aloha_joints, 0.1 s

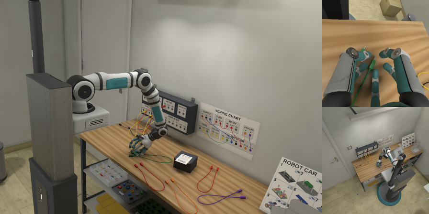R joints 7 81 76 -149 -65 125, 486 64 791, -48 53 -70, 85 48 -23, 43, tips 0 -29 146, 29 -10 146, 17 24 146, -17 24 147, -28 -9 147. Torso joints 837. Base. Camera -544 -1134 1688, 68 65 -34, 71 -70 9
[0.127, 1.407, 1.328, -2.599, -1.134, 2.175, 0.27, 0.000, -0.029, 0.146, 0.029, -0.010, 0.146, 0.017, 0.024, 0.146, -0.017, 0.024, 0.147, -0.028, -0.009, 0.147, 0.837, 0.000, 0.000, 0.000]

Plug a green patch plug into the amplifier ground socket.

[0.126, 1.420, 1.317, -2.598, -1.131, 2.174, 0.27, 0.000, -0.030, 0.146, 0.028, -0.010, 0.146, 0.018, 0.025, 0.147, -0.017, 0.024, 0.147, -0.028, -0.010, 0.147, 0.837, 0.000, 0.000, 0.000]
